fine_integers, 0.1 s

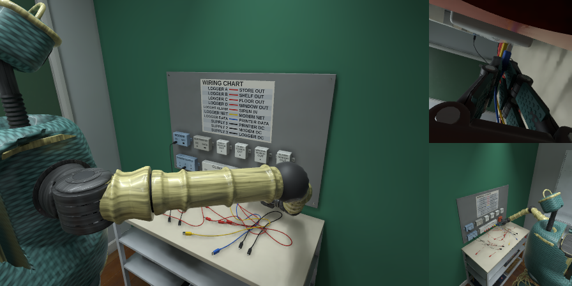R 837 -294 110, 14 99 0, 0 0 -100, 9. Camera -180 -747 766, 79 52 -34, 54 -84 -2
83651,-29417,11047,-15678,1038,-1102,884

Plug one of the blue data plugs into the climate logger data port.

83934,-29521,11164,-15681,1023,-1098,2
